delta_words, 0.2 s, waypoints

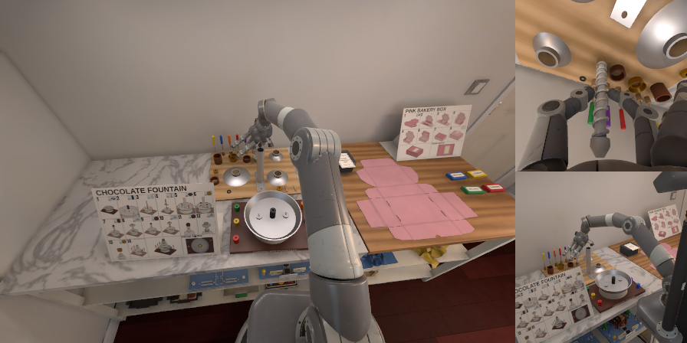R -4 647 841, -18 93 34, -89 0 -46, 22, tips 0 -23 176, 30 125 157, 0 22 179, -30 125 157. Base. Camera 782, 0 71 70, 100 0 0

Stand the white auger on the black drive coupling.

R right 0 close 17t500510496i500493506m500486494r500493506 B500500500
